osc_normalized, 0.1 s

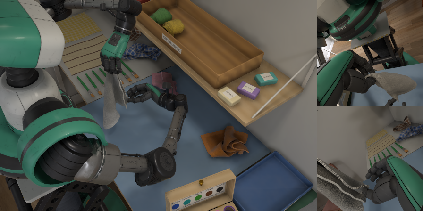R 369 114 185, -85 44 -30, 47 89 -1, 22, tips 15 28 124, 21 65 125, 4 65 125, -13 66 122, -28 67 109. L 306 109 374, 1 0 -100, 93 38 1, 0, tips 17 -43 123, 21 -57 125, 4 -55 124, -12 -52 122, -27 -54 109. Base. Camera -26 -653 1092, 38 55 -75, 83 -56 1

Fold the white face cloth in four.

[-0.005, 0.001, -0.001, 0.000, 0.000, 0.000, 0.55, 0.000, 0.000, 0.000, 0.000, 0.000, 0.000, 0.000, 0.000, 0.000, 0.000, 0.000, 0.000, 0.000, 0.000, 0.000, 0.000, 0.000, 0.000, 0.000, 0.000, 0.000, 1.00, 0.000, 0.000, 0.000, 0.000, 0.000, 0.000, 0.000, 0.000, 0.000, 0.000, 0.000, 0.000, 0.000, 0.000, 0.000, 0.000, 0.000, 0.000]
